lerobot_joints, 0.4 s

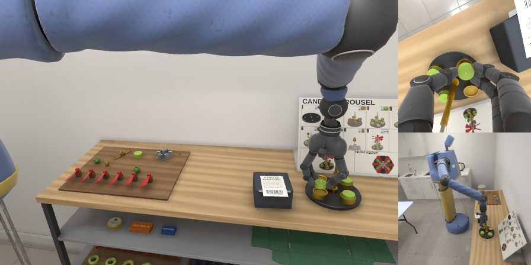R joints 85 57 -111 67 -65 6 23, 799 -682 77, 0 -1 -100, 18 98 0, 27, tips 0 -24 176, 15 26 178, -15 23 178. Torso joints 901. Base. Camera -92 -703 638, 80 43 -41, 45 -89 -5
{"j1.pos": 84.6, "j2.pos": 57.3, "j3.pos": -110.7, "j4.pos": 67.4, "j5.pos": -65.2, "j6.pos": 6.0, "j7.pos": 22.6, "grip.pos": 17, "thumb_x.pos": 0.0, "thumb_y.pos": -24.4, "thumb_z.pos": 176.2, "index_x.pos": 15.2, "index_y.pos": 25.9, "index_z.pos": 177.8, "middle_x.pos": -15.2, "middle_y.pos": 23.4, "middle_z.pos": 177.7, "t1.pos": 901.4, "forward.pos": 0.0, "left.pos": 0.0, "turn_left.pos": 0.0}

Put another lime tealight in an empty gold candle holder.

{"j1.pos": 82.7, "j2.pos": 56.4, "j3.pos": -110.6, "j4.pos": 65.4, "j5.pos": -63.6, "j6.pos": 6.3, "j7.pos": 21.9, "grip.pos": 8, "thumb_x.pos": 0.0, "thumb_y.pos": -12.9, "thumb_z.pos": 172.2, "index_x.pos": 15.2, "index_y.pos": 16.5, "index_z.pos": 175.2, "middle_x.pos": -15.2, "middle_y.pos": 15.3, "middle_z.pos": 175.1, "t1.pos": 901.5, "forward.pos": 0.0, "left.pos": 0.0, "turn_left.pos": 0.0}
